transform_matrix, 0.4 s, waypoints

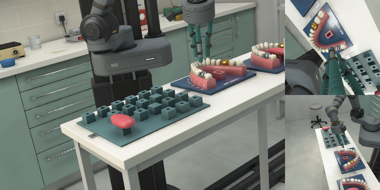R 278 264 88, -31 6 -95, 78 58 -22, 29. Base. Camera 1458 -62 390, -94 9 -32, 14 98 -14
matrix: -0.535 0.785 -0.313 0.278 0.813 0.579 0.063 0.264 0.231 -0.221 -0.948 0.088; gripper: 0.029
base: 0.000 0.000 0.000

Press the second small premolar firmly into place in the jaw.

matrix: -0.160 0.853 -0.496 0.245 0.965 0.240 0.101 0.255 0.205 -0.462 -0.862 0.090
